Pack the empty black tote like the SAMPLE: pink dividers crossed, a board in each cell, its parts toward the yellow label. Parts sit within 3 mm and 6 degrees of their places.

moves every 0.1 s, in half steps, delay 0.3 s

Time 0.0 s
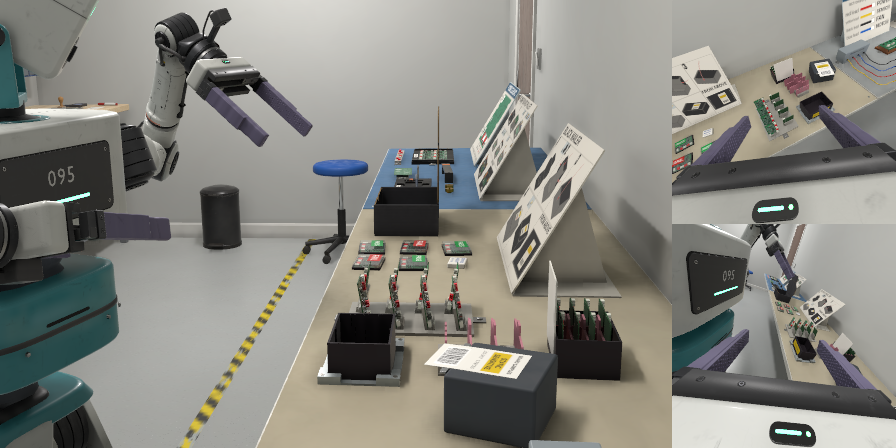C513 R436554479539525589592479466128e371601418 L479539591570561463453500412128e408556658

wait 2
R502500503
R506498505500498503500
R510498510498496504500
R514498512496494505500e521480485
R516498516495494506500e523474481
R520500518494494509500e527470479
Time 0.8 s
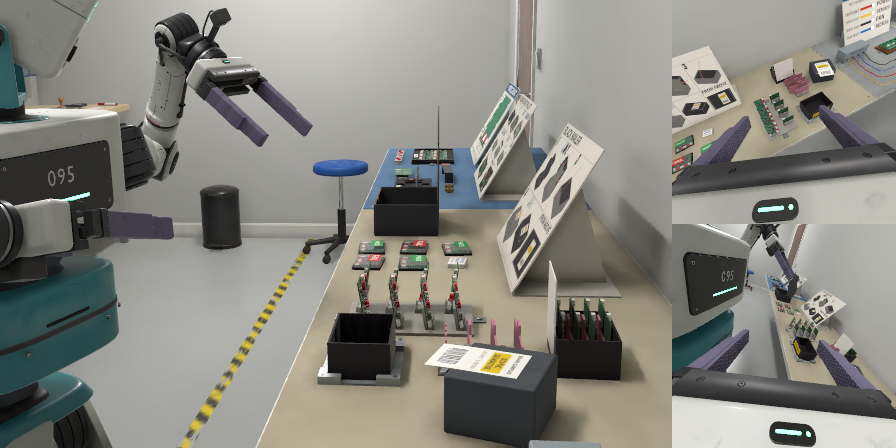C513 R437553480537525589592480467128e372601418 L479539591570561463453500412128e408556658

R525504522493494510500e531464478
R528506522491494511500e534458476
R529508521489496515500e534452476
R533514519485498518500e534446476
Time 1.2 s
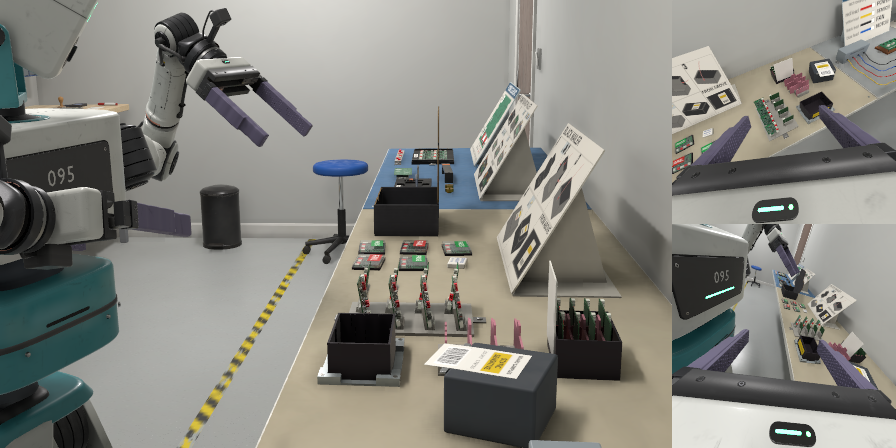C513 R441553483531531590595484473128e378595414 L479539591570561463453500412128e408556658

R535520515484502516500e530442476
R539524509482504515500e523438474
R540528501480508517500e523430477
R543532492478512518500e519430479
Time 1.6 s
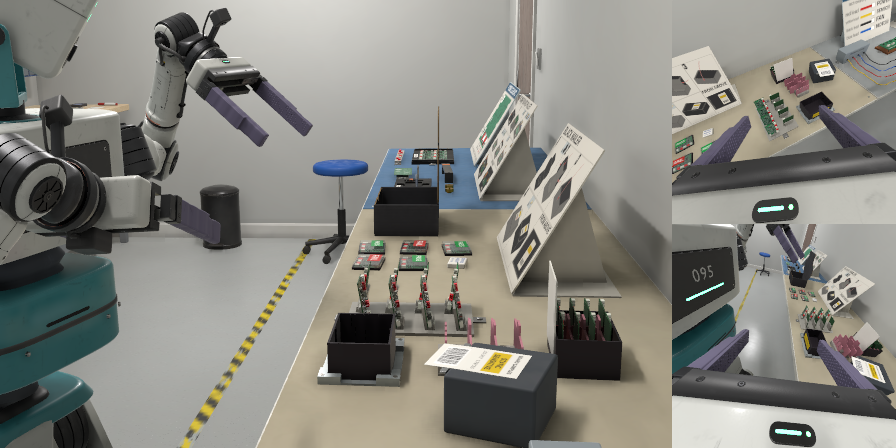C513 R448556488523543587597493477128e386585409 L479539591570561463453500412128e408555658

R546536482478516518500e513428481
R547536469477518516500e507426483
R546534458476522515500e500424483
R545534449478524513500e499432488
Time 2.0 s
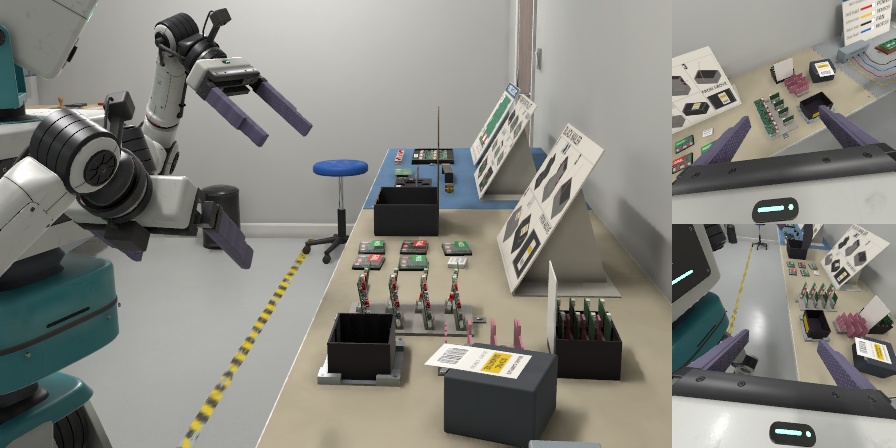C513 R457563488522560577596502471128e392570404 L479539591570561463453500412128e408556658

R543530440479526512500e493438490
R539526431478526511500e491438491
R534520427480526509500e485442493
R531516426483526507500e484448494
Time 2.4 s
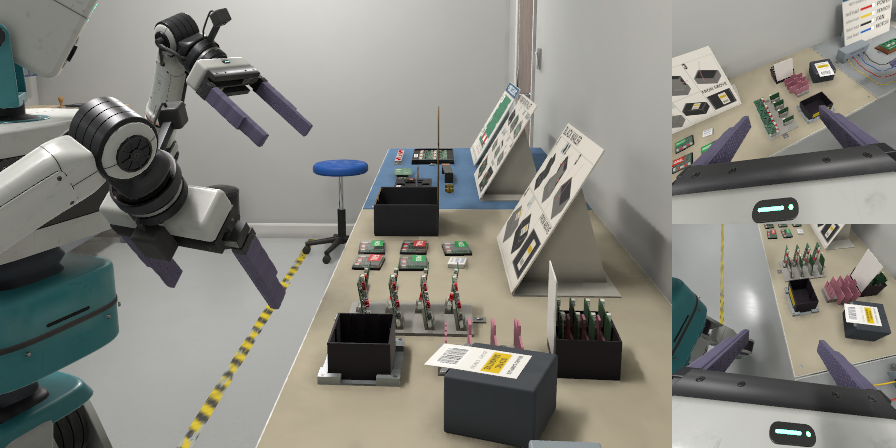C513 R468570478525574562589507455128e393554401 L479539591570561463453500412128e408556658

R527512427483526504500e486452498
R521508429485524503500e480460497
R517502437490520503500e484466499
R512500448491516501500e487474499
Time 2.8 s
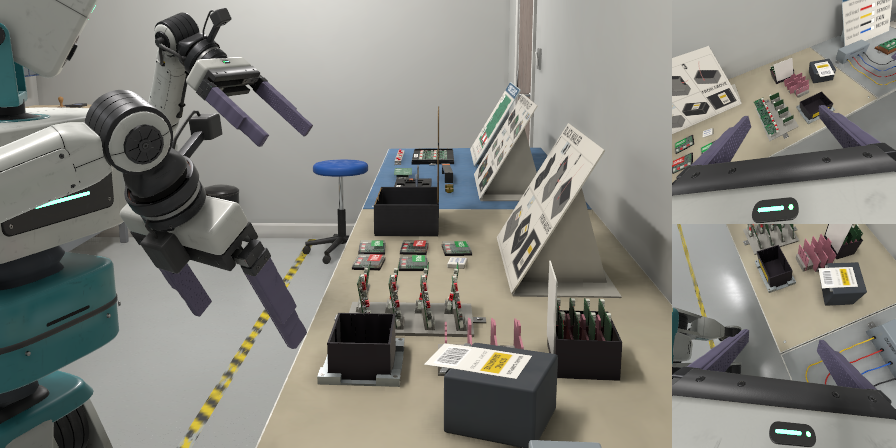C513 R475575462530584545578505438128e390541399 L479539591570561463453500412128e408555658

R507502458491514501500e490480500
R505502469494510502500e493486500
R503500483e496490501
Re497496500
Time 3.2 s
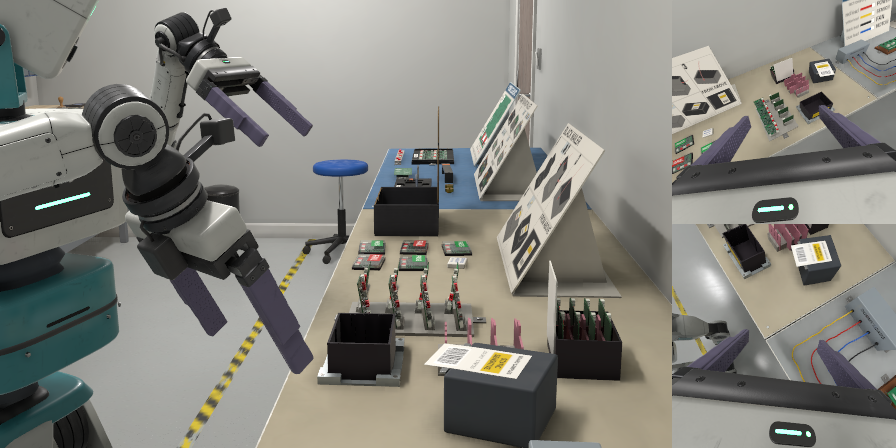C513 R478576449535588534568501427128e387534399 L479539591570561463453500412128e408556658

R500500500
hold
hold
B501500503
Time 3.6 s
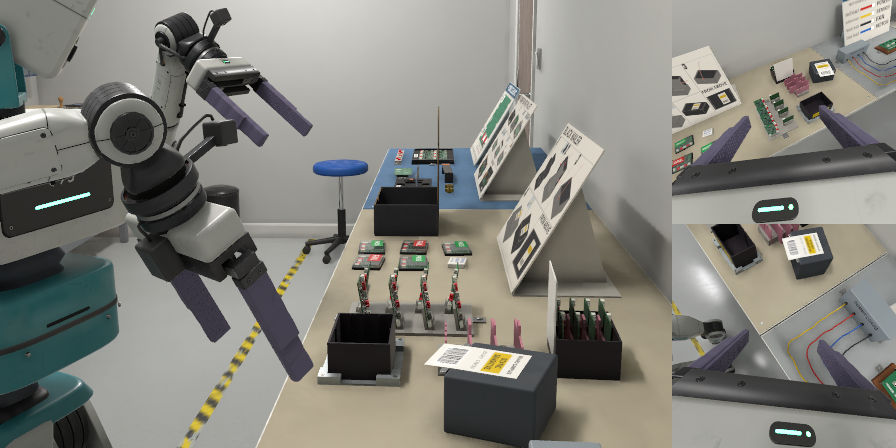C513 R479575446535588531566500425128e386532399 L479539591570561463453500412128e408556658

B503500511
R500500500 B506500522
R501500502 B509500534
L501500502 B512501545
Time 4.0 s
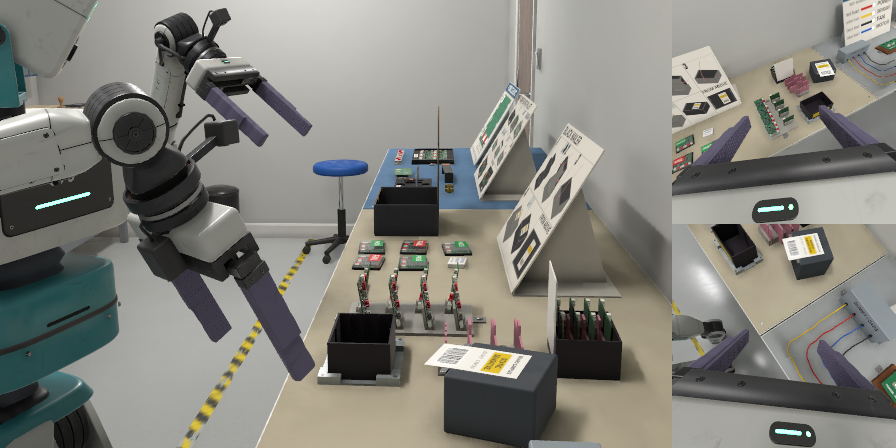C513 R480576446535588531566500425128e387532399 L478539591570561463454500411128e408556658

L500500503 B514501554
R501500502 B516501561
R501500502 B518501568
B519501573
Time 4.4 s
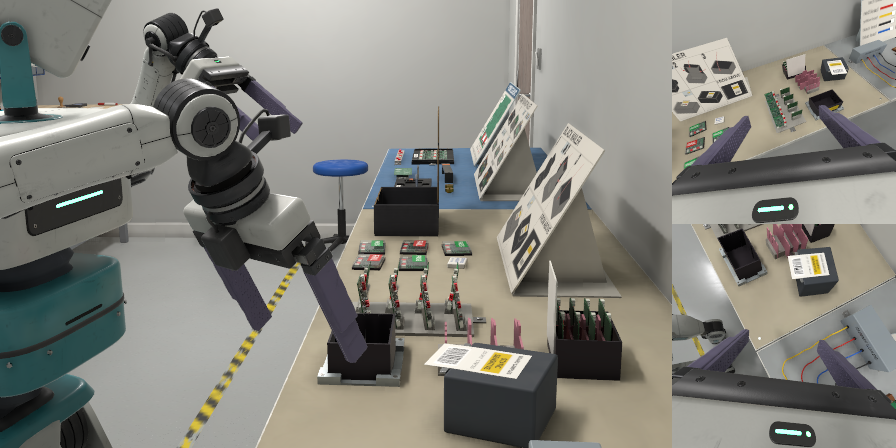C513 R493576457531588535574500433128e403532399 L475539601574561472464500407128e399556659

B520501575
B520501576
B520502575
B519502572
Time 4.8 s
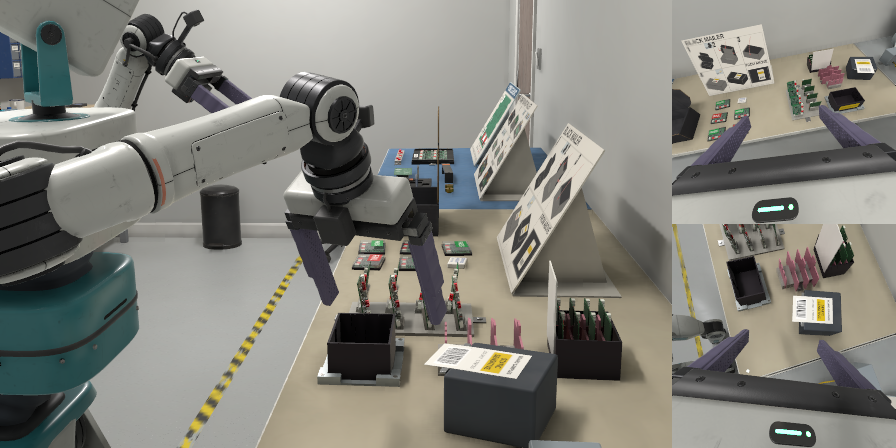C513 R511576478524588540586500448128e437532405 L467539616578561486482500402128e379556659

B518501568
B516501561
B514501553
B511500544
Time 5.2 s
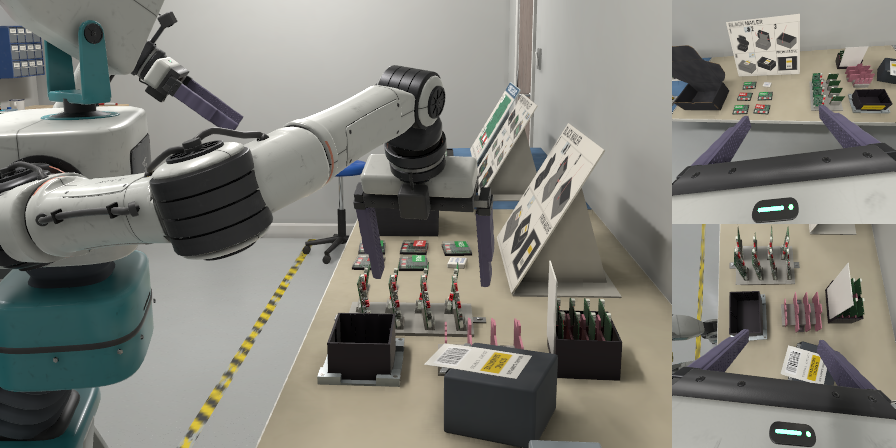C513 R530576512513588545596501472128e473532420 L452539634579561506508500400128e358556653

B508500534
R500500497 L500500497 B506500522
R500500497 B503500510
R500500497502502499500 L503500500
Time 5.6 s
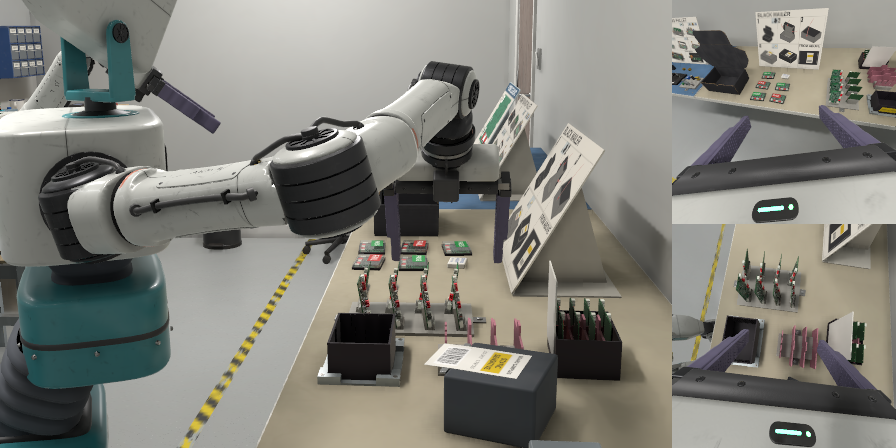C513 R537576534506589546599501487128e497532436 L440539642577561518523500403128e344556646

hold
hold
hold
hold
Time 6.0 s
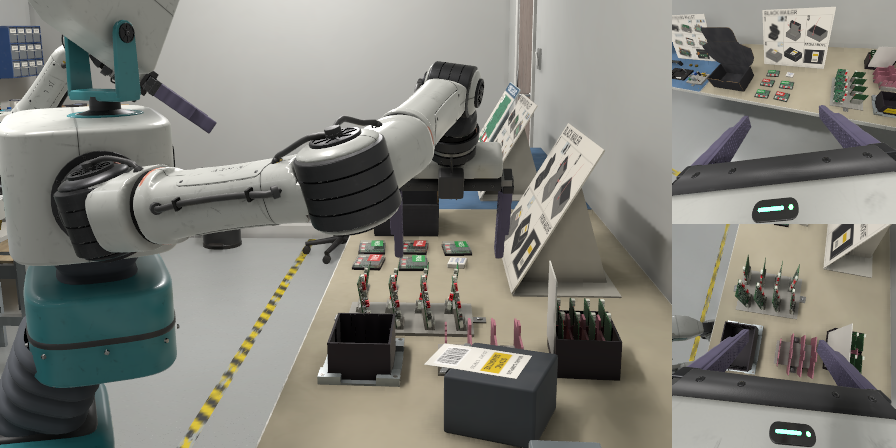C513 R538576537505588547599500489128e502532440 L438539643576561520526500403128e341556644

L499500498
hold
L500500500
hold
R500500500500500500460
R499504498500500500460
R499512496500500500460
R498528487
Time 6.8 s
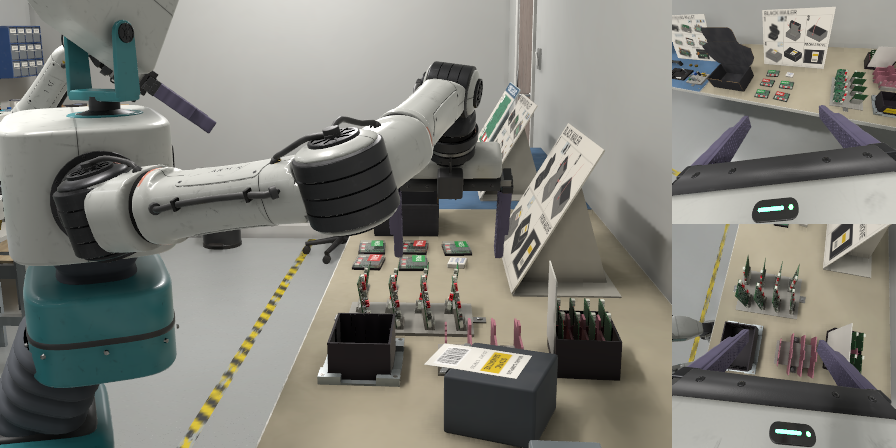C513 R538576537505588547599500489128e501532440 L438539643576561520526500403128e341556644

R493548476500502500500
R493560476500502500460
R497566485500500500460
R498566494500500500460
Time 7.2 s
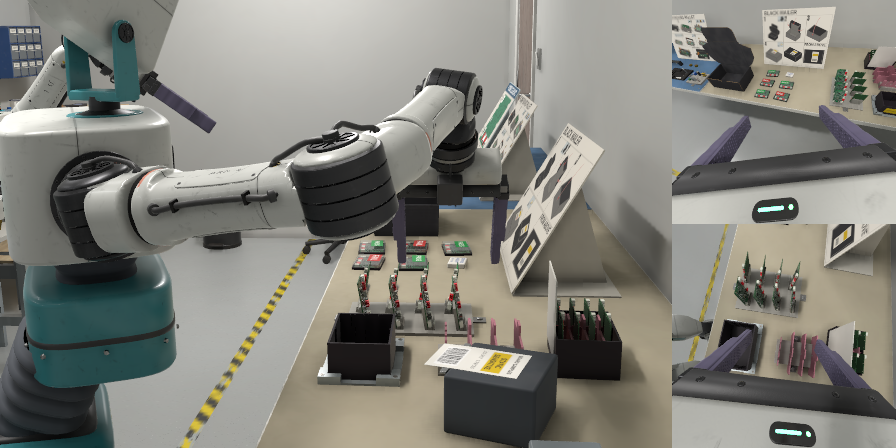C513 R537579536505588547599500489107e501533438 L438539643576561520526500403128e341556644

R499562498500500500472
R500546500
R500526500
R500510500
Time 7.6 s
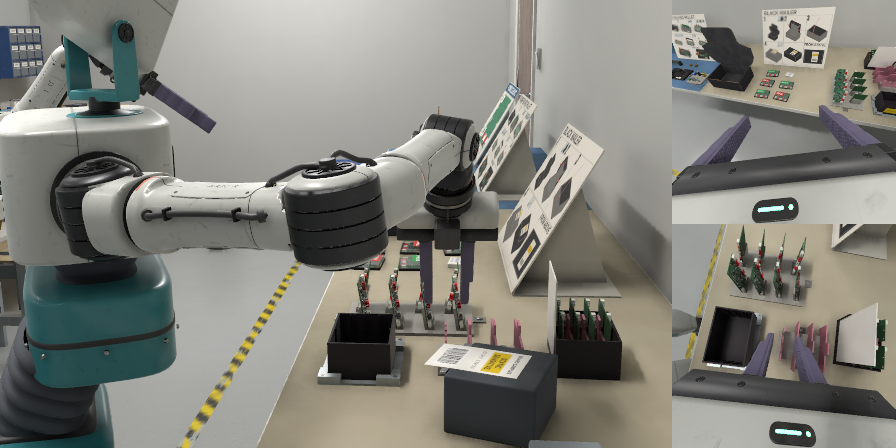C513 R536593532506588547599500488028e499539434 L438539643576561520526500403128e341556644

hold
hold
R500506500
R500512500
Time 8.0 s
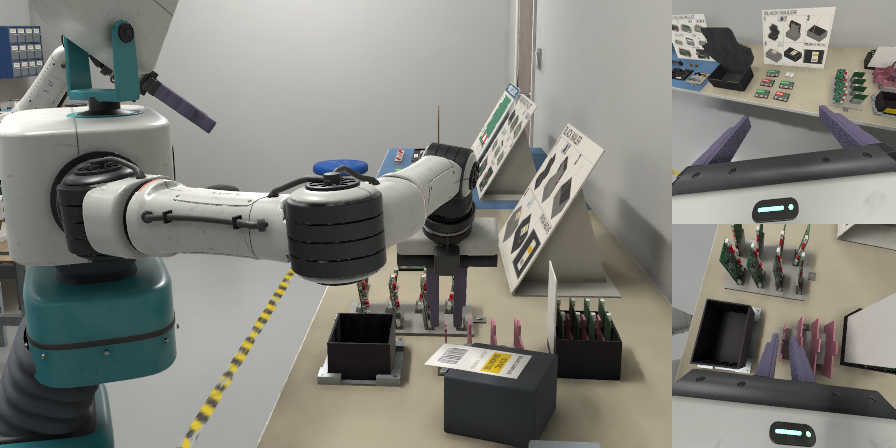C513 R536600532506588547599500488020e499542433 L438539643576561520526500403128e341555644

R500522500
R498530501
R500526500
R500514500500502500500
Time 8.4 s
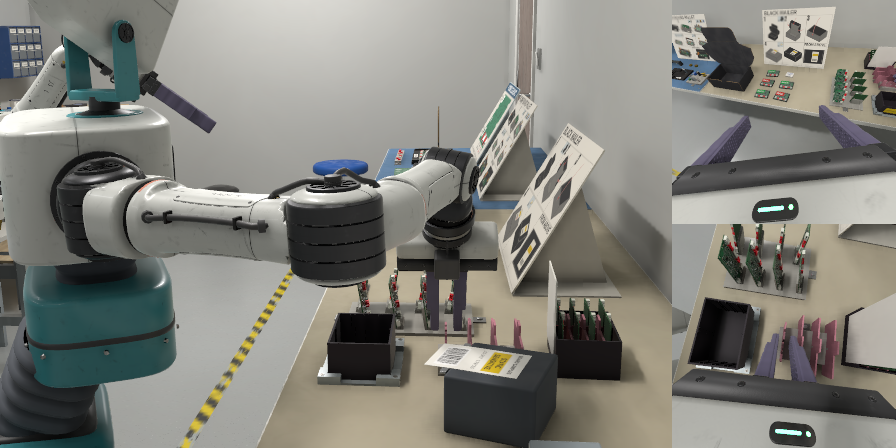C513 R536601532506588547599500488020e499542433 L438539643576561520526500403128e341556644

R500506500
hold
hold
R500500500500500500480
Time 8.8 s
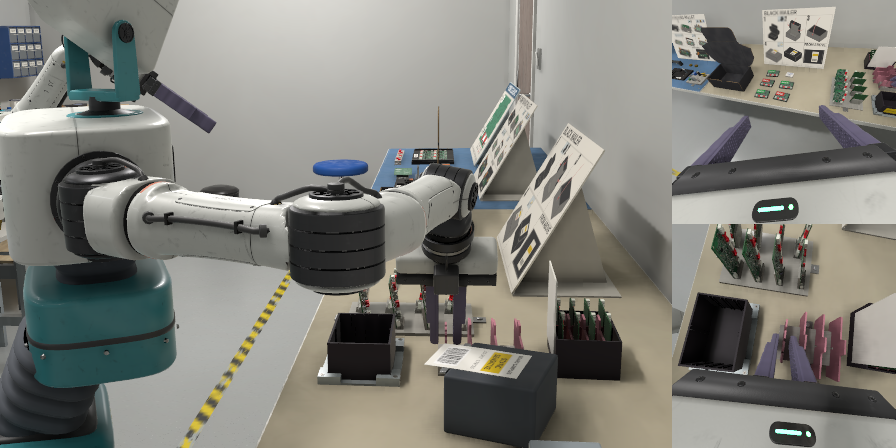C513 R536606532506588547599500487020e499544433 L438539643576561520526500403128e341555644

hold
hold
hold
hold
hold
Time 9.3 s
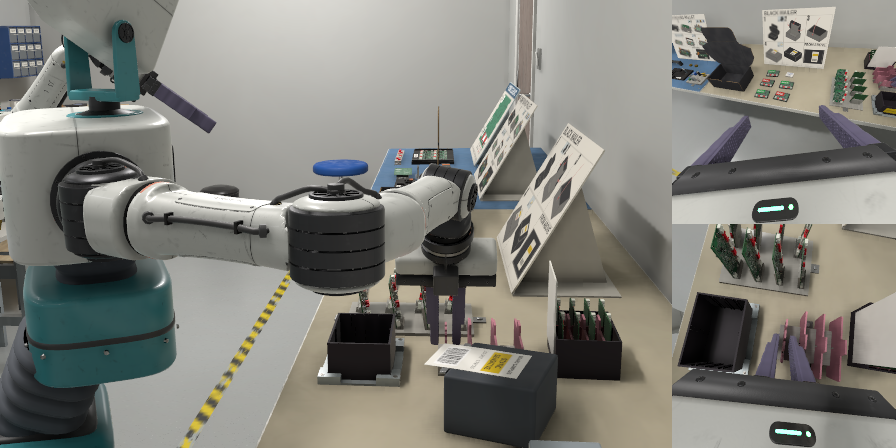C513 R536606532506588547599500487008e499544433 L438539643576561520526500403128e341556644

R500488500e500490500
R500474500e500484500
R500450500e501476504
R500432500
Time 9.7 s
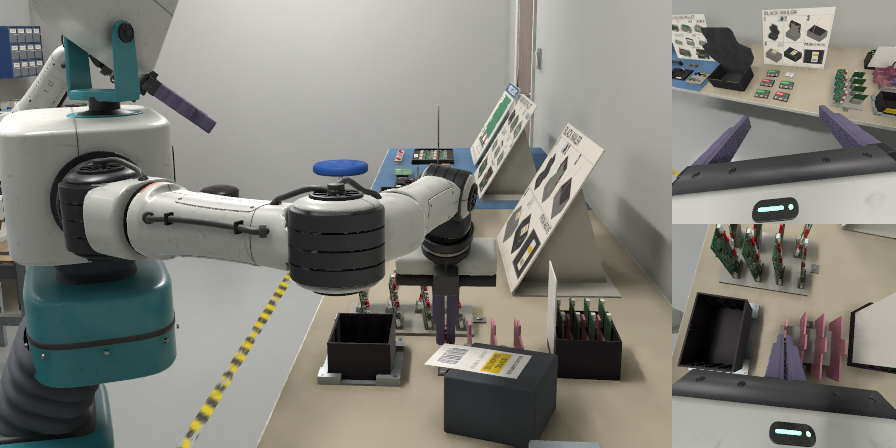C513 R536606532506588547599500487002e499544433 L438539643576561520526500403128e341556644

R496432501498508501500
R487446502498518501500
R478472503500532500500
R471490504500546500500
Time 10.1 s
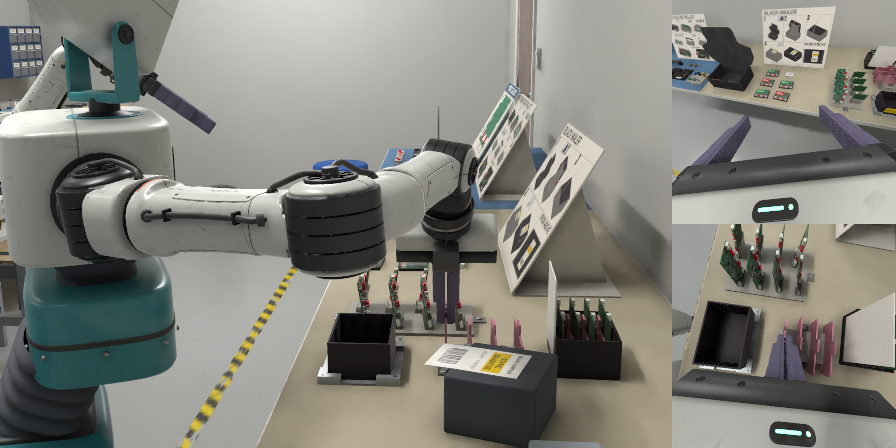C513 R536596532506588547599500487002e499540433 L438540643576561520526500403128e341556645

R466498504500552500500
R463500504500554500500
R463502504501554502500
R465502505501556502500
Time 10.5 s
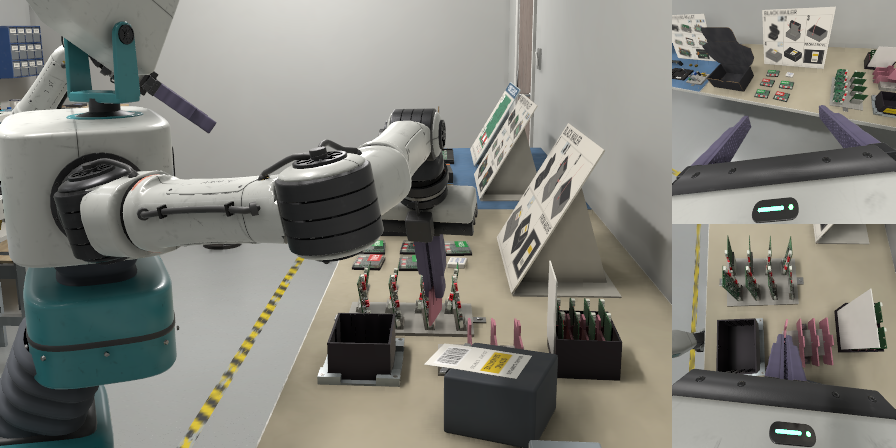C513 R532589533517588544593500464002e497535432 L438539643576561520526500403128e341556645

R465500505498556501500
R463500504498556501500e526464560
R463500504500556500500
R463500504500556500500
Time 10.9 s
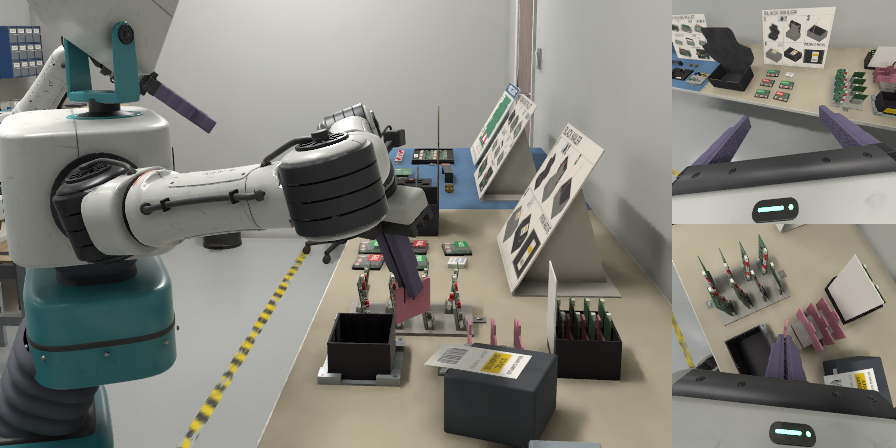C513 R524589534533588534571500429002e499532436 L438539643576561520526500403128e341556645

R465500505500556500500
R465502505500554500500
R466508504500552500500
R468512503501548502500e505484577
